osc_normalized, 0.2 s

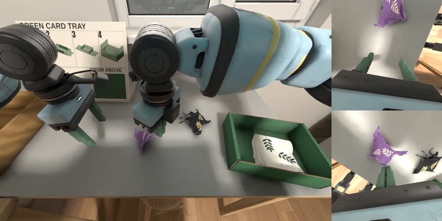R 442 15 863, 1 0 -100, 82 -57 1, 2. L 448 194 864, 0 -14 -99, -100 0 0, 72. Base. Head 0 46. Camera 242 0 1149, 70 0 -72, 0 -100 0

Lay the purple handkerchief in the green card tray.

[0.010, 0.008, 0.031, 0.000, 0.000, 0.000, 0.91, 0.000, 0.000, 0.000, 0.000, 0.000, 0.000, -0.30, 0.000, 0.000, 0.000, 0.000, 0.000]
